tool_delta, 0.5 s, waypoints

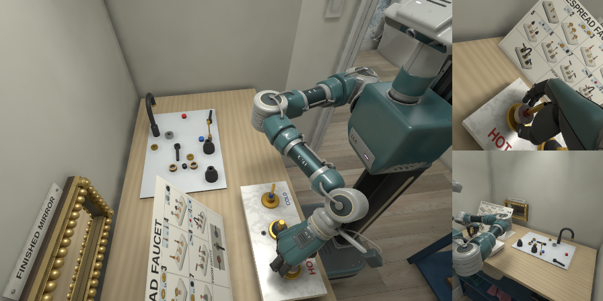R 152 634 184, -2 100 -2, -91 -2 -42, 40, tips 14 19 124, 24 74 125, 6 74 125, -10 41 61, -22 39 55. Base. Camera 717, -2 74 68, 100 2 0

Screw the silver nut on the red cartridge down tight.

R499499501501500386499t501500501i500500500m500500501r500499504l501500504 B500500500
